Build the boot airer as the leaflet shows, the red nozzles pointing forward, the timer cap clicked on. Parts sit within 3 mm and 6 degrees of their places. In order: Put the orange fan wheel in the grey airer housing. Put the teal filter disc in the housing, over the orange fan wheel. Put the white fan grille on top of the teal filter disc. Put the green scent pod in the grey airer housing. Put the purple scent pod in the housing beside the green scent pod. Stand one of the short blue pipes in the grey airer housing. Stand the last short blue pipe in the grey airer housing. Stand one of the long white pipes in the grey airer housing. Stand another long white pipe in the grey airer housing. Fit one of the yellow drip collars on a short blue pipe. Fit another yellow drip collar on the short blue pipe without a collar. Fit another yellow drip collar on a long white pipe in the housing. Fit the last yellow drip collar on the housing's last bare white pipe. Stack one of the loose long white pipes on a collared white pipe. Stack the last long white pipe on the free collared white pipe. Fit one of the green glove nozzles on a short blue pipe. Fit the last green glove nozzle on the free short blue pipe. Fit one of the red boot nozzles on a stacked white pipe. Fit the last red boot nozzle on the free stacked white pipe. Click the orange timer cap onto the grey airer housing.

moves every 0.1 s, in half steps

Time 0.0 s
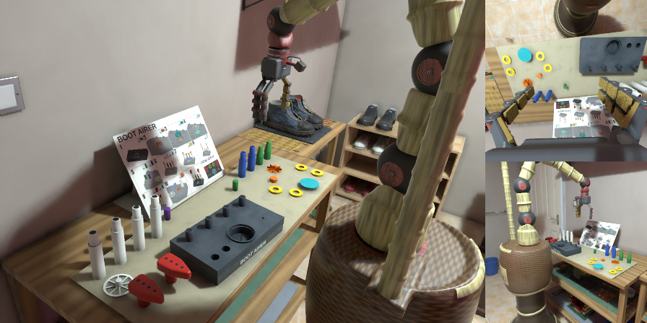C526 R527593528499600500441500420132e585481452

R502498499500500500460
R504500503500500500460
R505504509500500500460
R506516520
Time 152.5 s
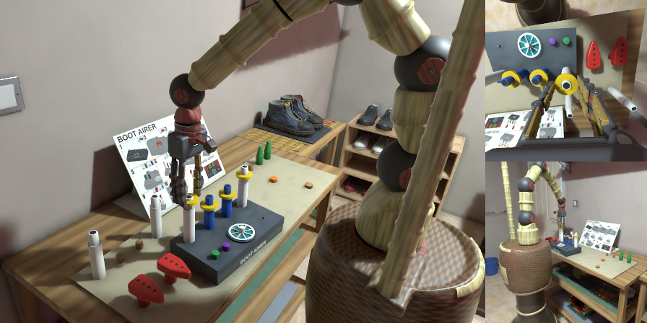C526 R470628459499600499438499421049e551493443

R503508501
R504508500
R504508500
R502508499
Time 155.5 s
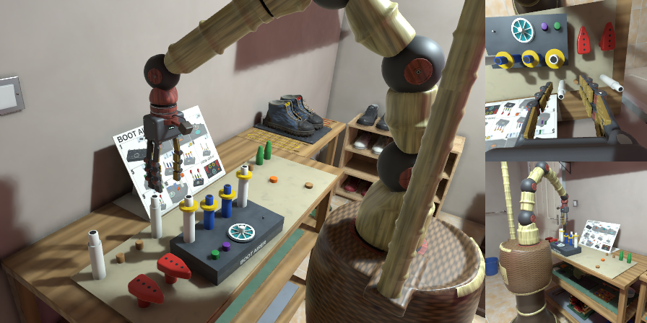C526 R453618461499600498438498421061e544495445

R404512462
R411518450
R417522440
R423526434
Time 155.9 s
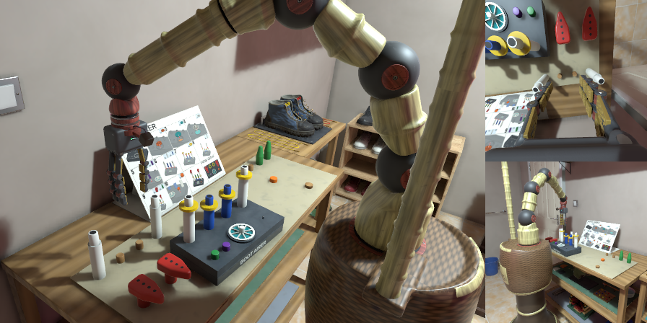C526 R433623450500600499438499421061e529505442

R425526431
R431526432
R437526440
R451526453497500504500
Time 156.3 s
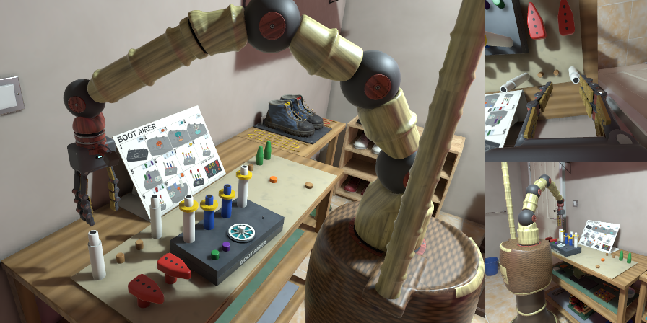C526 R418629437500600499438499421061e516515436

R468526469
R483520484
R495514494
R501506497
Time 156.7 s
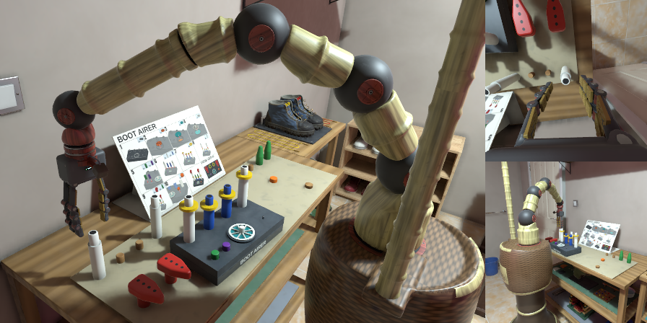C526 R414634433499600498438498421061e512521435

hold
hold
hold
R503512501500500500475
R504528498
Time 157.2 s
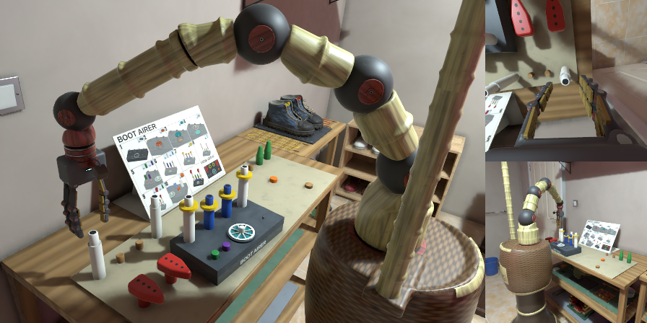C526 R414635433498600498438497421061e511521435

R504544498
R502546499
R505536502
R505520502
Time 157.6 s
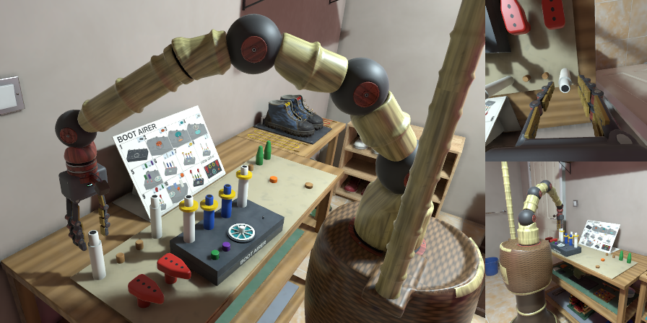C526 R414645433499600498438498421050e508526435

R503504501501500502500
hold
hold
hold
R503496501500500500474
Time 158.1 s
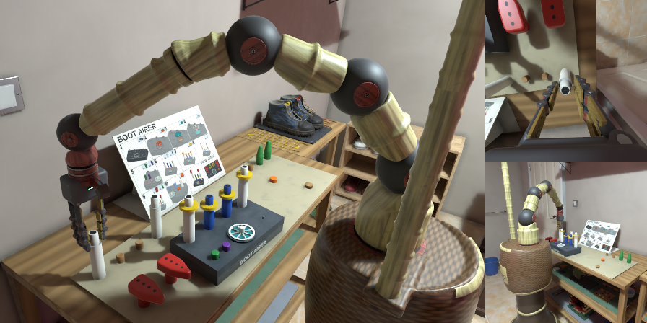C526 R414646433498600498438498421035e508526434

R504494503
hold
hold
hold
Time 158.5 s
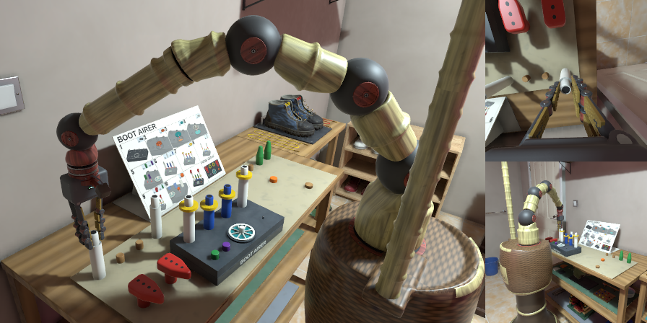C526 R414646433499600498438498421023e508526435

hold
hold
hold
R503490501
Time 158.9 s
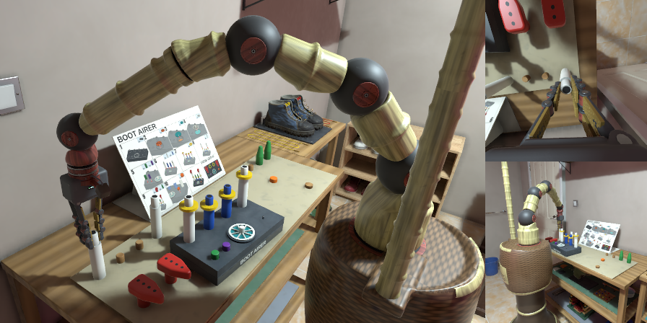C526 R414646433499600498438498421022e508526435

R503478501
R503456501
R504436500
R510418502
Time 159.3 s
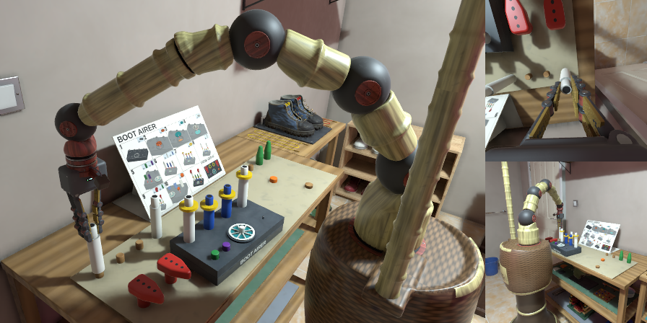C526 R414638433498600498438498421022e511522435

R517402507
R532396515
R547396521
R559404526
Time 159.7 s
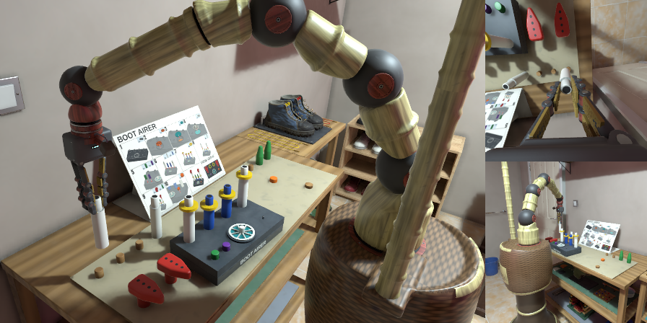C526 R420618436498600498438497421022e520511436

R569412532
R577422534
R585428537
R588434540
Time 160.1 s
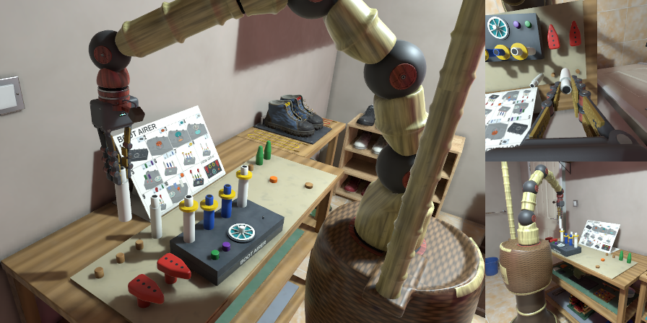C526 R435602442498600498438497421022e536497438

R592442542
R595452543
R599460543
R596472540
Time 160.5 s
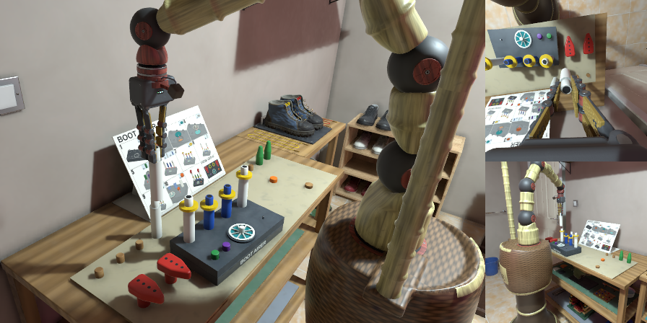C526 R454592451498600498438497421022e554488440

R587484538
R571500533
R551514523
R531520516
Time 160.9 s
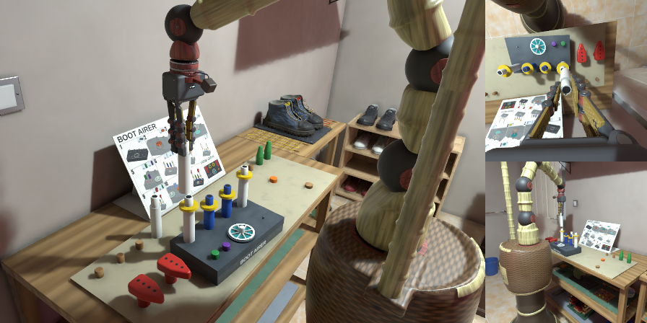C526 R469592458498600498438497421022e566484440

R514514506
R508506503
hold
hold
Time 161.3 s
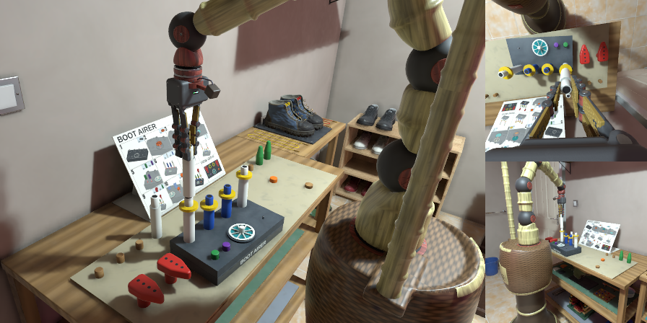C526 R470595459499600498438498421022e566484441

hold
hold
hold
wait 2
R502500499
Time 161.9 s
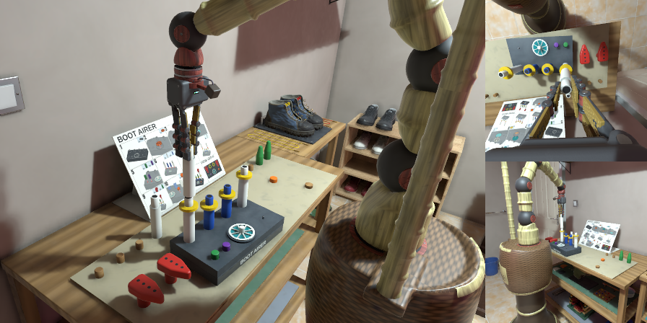C526 R471595459499600498438498421022e566484441

R502506499499500503500
R502514499
R503518501
R504516500
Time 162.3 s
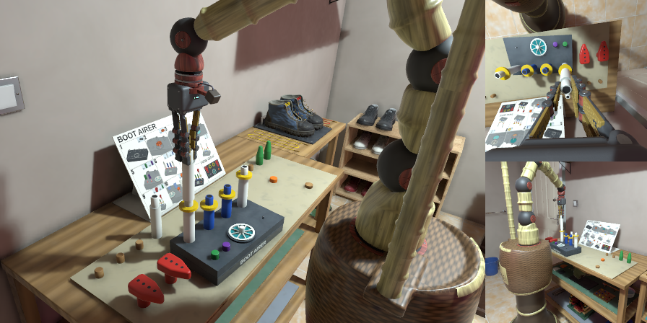C526 R470598458498600498438497421022e565485441

R504510500
hold
R504508500
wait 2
R504514500
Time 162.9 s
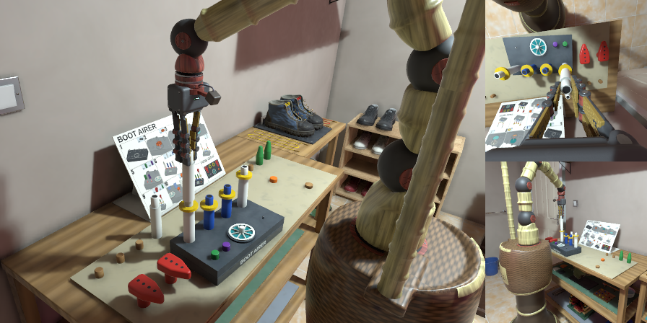C526 R470598458497600498438497421022e565485441

R504522500
R504530500
R504534500
R506534499
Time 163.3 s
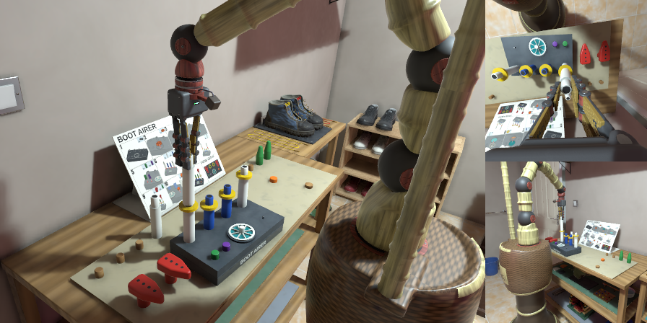C526 R470601458498600498438497421022e563486441

R510530497
R510522497
hold
R506512499
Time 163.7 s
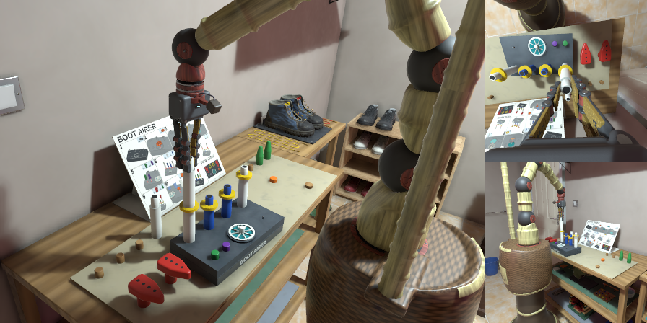C526 R471603458497600499438497421021e563486441

R504502500
R504500500
hold
R506500499
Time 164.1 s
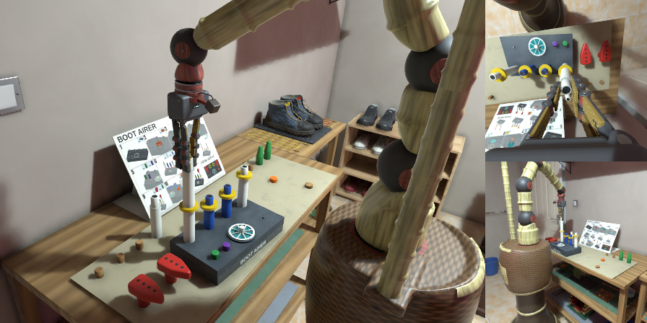C526 R470603458498600499438497421021e563486441

hold
R504496500500500500500
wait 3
R504496500500500500514
hold
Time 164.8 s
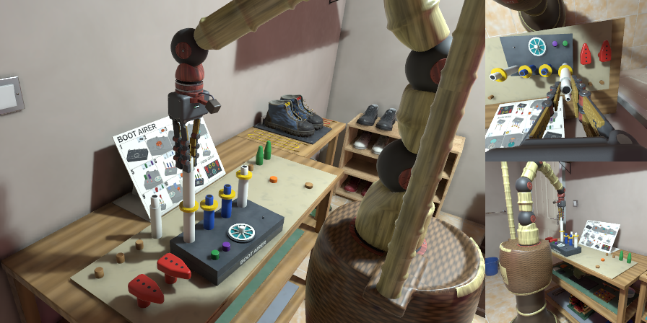C526 R471603458497600499438497421022e564486441

hold
hold
R503496501
hold
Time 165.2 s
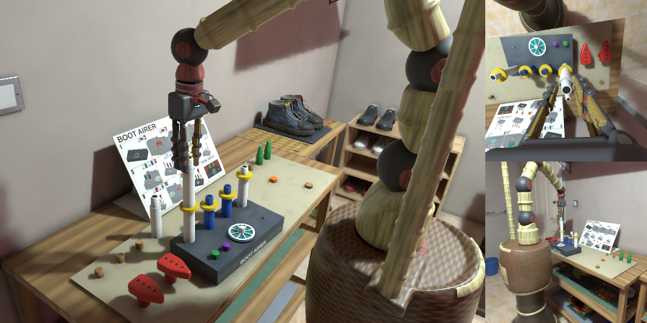C526 R471603458497600499438497421036e564486441

hold
R504488500
R504476500
R504460500
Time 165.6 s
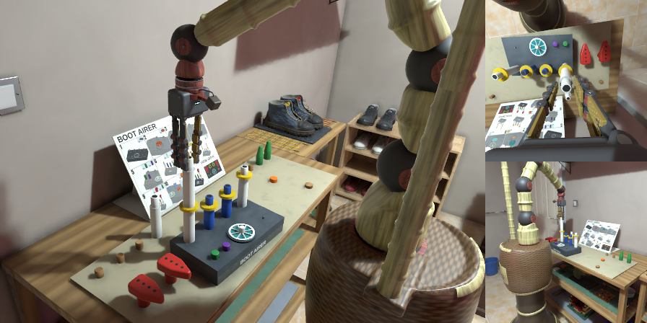C526 R471600458498600499438497421036e565485441

R503446501
R494448505
R484462513
R466488525499500498500
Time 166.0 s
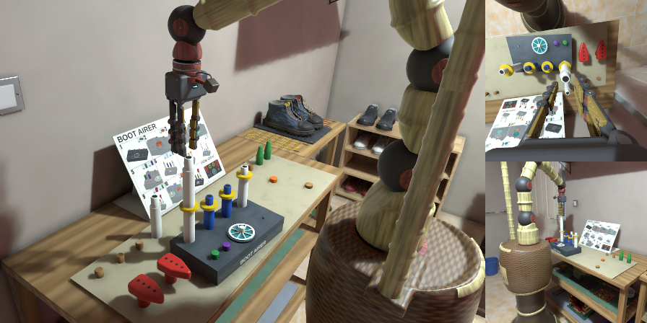C526 R468591460497600499438497421036e566484441

R451512537
R442542544
R440562545
R444574540
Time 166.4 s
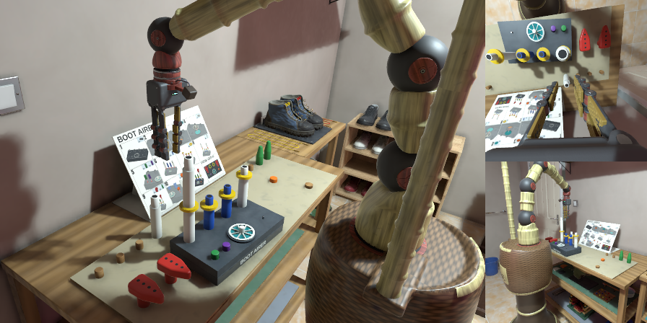C526 R455601469499600498438498421036e552490446

R450582538
R456588532
R461592529501500502500
R469588523
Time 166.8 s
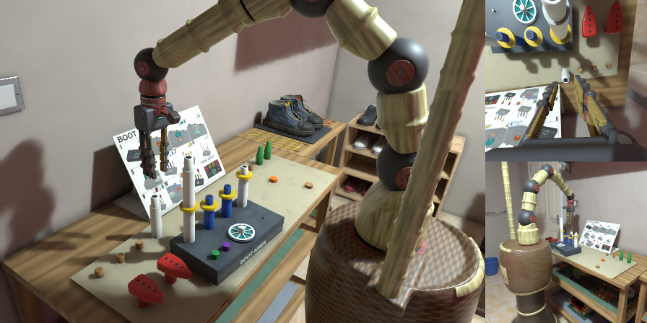C526 R445620475499600498438498421036e537500451

R480580517
R489562510
R496546505
R499528503
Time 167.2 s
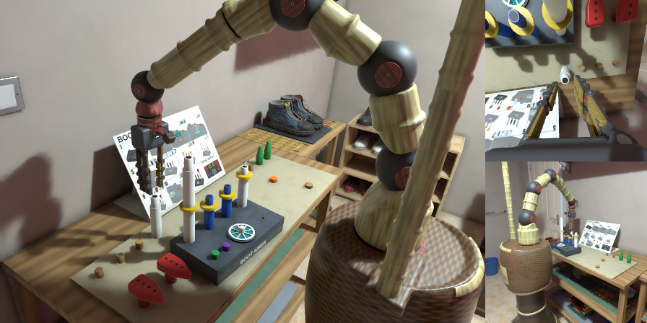C526 R442633477499600498438498421036e529507454

R503516501
hold
hold
hold
hold
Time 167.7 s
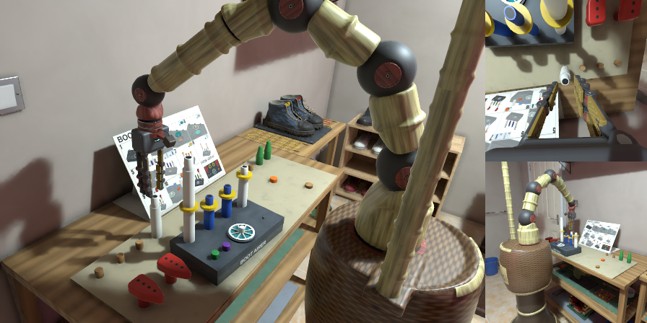C526 R442634478498600498438498421036e529508454

R503512501
R505528502
R505544502
R503546501
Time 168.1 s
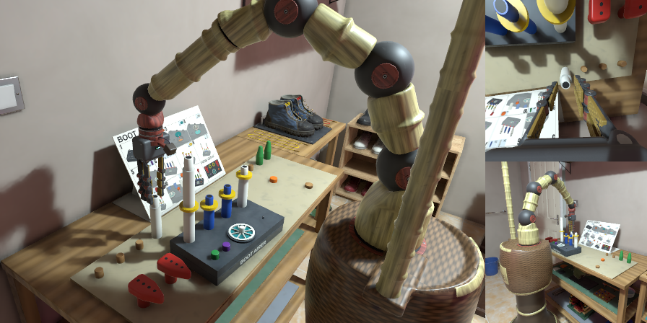C526 R442641478499600498438498421036e526511455

R503536501
R504518500
R504504500
hold
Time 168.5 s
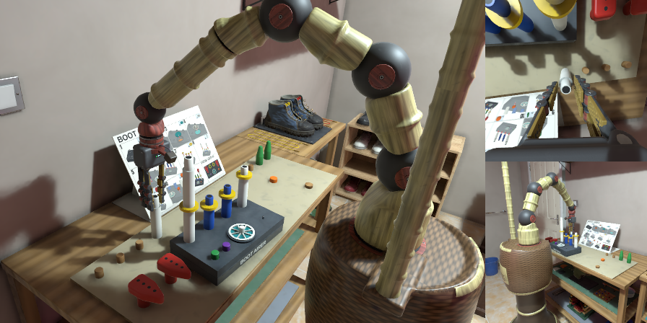C526 R443646478498600498438498421036e525513456

hold
hold
R503496501500500500474
R504496500
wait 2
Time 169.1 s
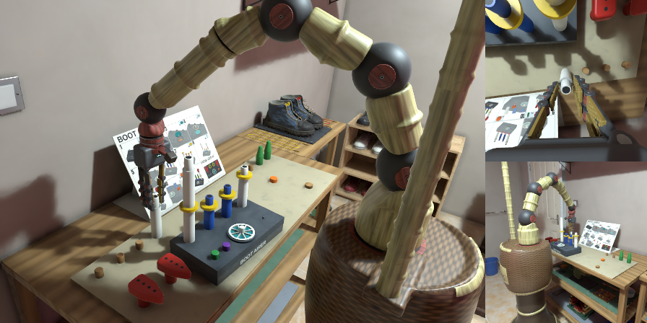C526 R443646478498600499438498421030e525513456

hold
hold
hold
hold
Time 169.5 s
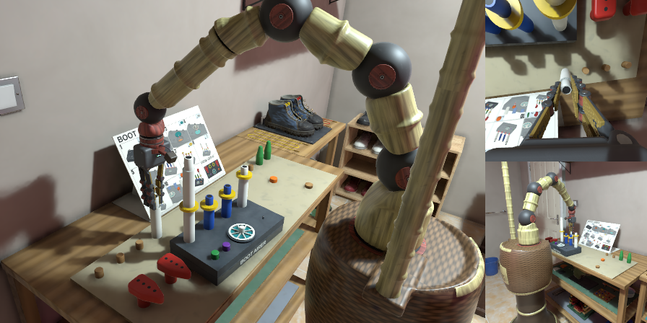C526 R443646478499600498438498421021e525513456

R503490501
R503478501
R503460501
R504440500
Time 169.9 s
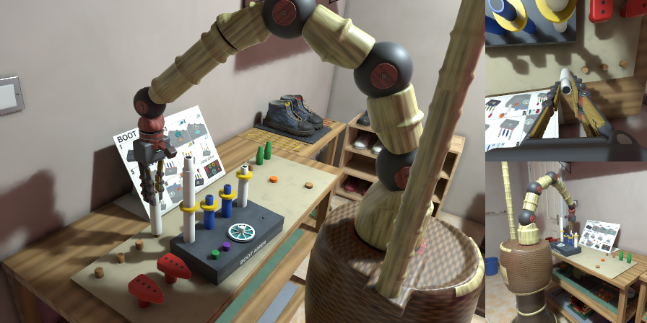C526 R443641478498600499438498421021e526511455

R508420503
R517404507
R530398514
R544402520
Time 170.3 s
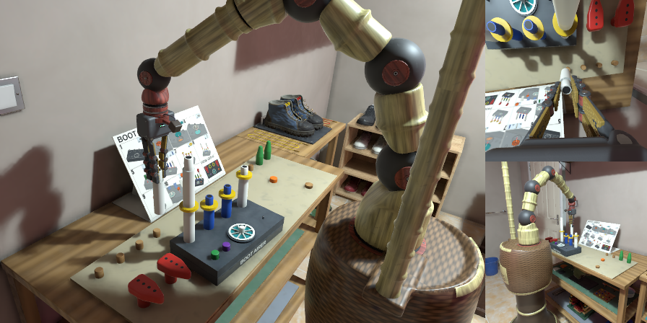C526 R446624479498600499438498421021e535502454

R559410526499500498500
R569416532
R577424534
R582432536
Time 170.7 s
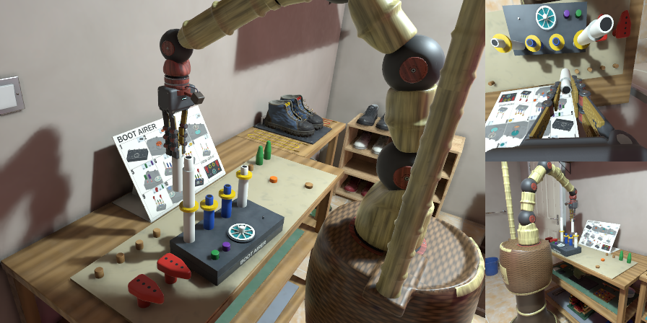C526 R461605486498600498438497421021e549493453

R587438538
R590444539
R594450541
R595458543
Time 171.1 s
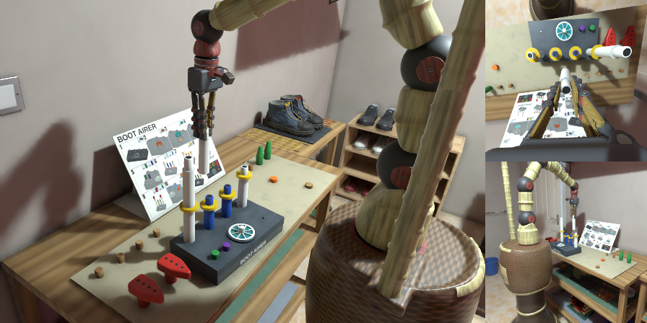C526 R480595494498600498438497421021e565486451

R597464544
R597472544
R594482541
R585494537
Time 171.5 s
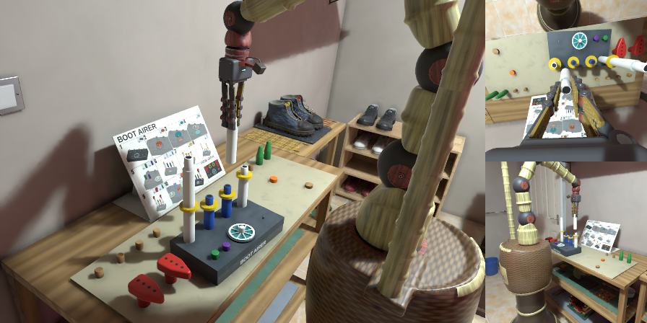C526 R499590502498600498438497421021e578482448

R568506530
R548518522
R530520514
R514514506
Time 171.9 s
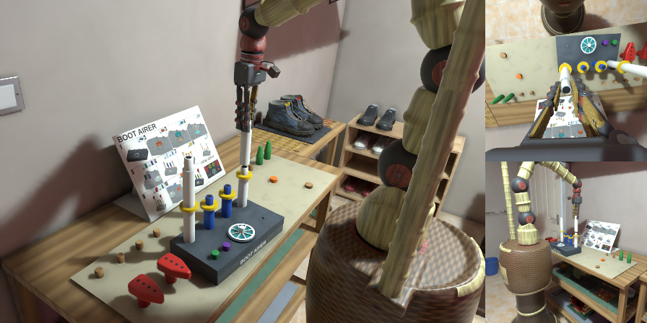C526 R507594507499600498438498421021e582481447

R507506501500500500500
hold
hold
hold
hold
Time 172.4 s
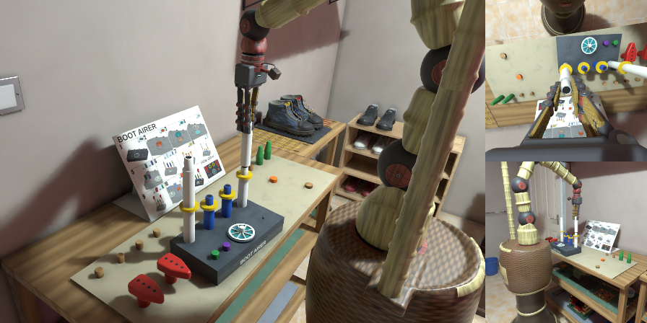C526 R508595506499600498438498421021e582482447

hold
hold
R503502501
R504508500
R504516498
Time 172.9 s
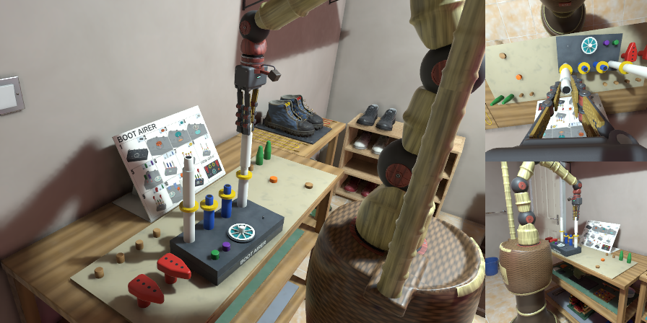C526 R508596507499600498438498421021e581482448

R504518498501500502500
R504516498
R504512500
R504510500
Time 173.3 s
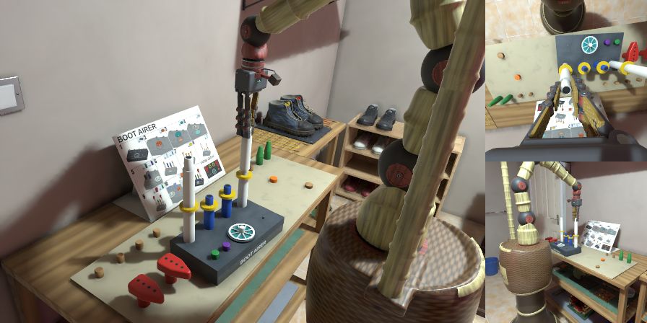C526 R508598506498600499438497421021e581482448

hold
hold
R504514498
R504522498
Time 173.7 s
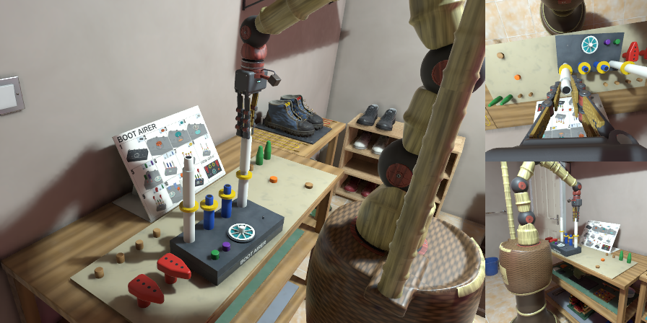C526 R508599506498600499438498421021e581482448

R504530498
R505532497
R507532496
R507530496
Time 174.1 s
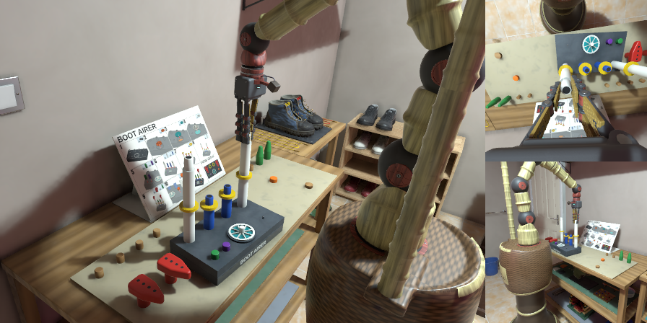C526 R508603506498600499438498421021e579483449

R507524496
R507522496
R505514497
R504504498
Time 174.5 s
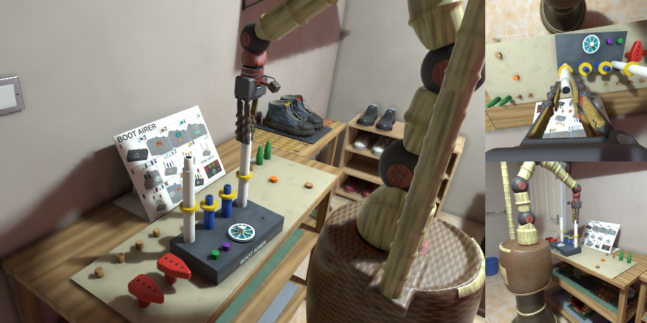C526 R508603506498600499438498421021e579483449

R504502498
hold
hold
R504496498500500500500
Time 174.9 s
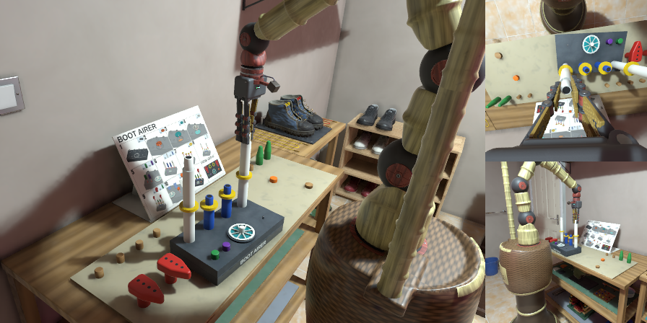C526 R507603506498600499438498421021e580483449

hold
hold
R504496500
R504496500500500500524
hold
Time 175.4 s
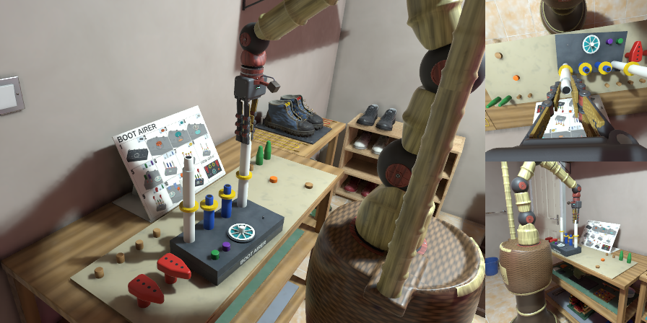C526 R507603506498600499438498421021e580483449

hold
hold
hold
hold
